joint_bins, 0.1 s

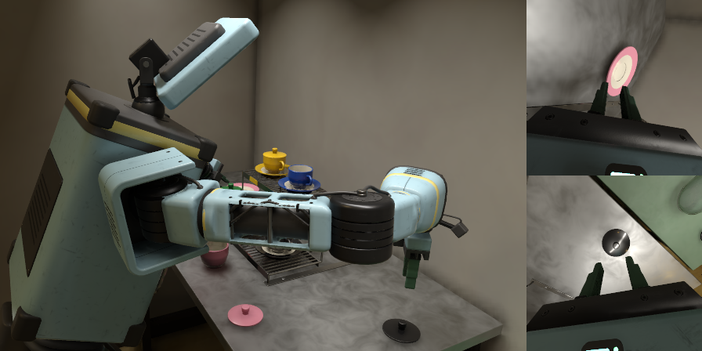R joints 122 53 -103 84 96 -85 -109, 556 -371 143, 0 0 -100, -64 -77 0, 41. L joints 118 84 -123 113 17 -46 1, 518 524 68, 73 29 -62, 58 22 79, 23. Torso joints 435. Base. Camera -167 -974 666, 47 82 -32, 87 -49 3

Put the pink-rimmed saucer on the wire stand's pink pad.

128 128 128 128 128 128 128 94 124 123 128 121 124 132 134 53 128 128 128 128
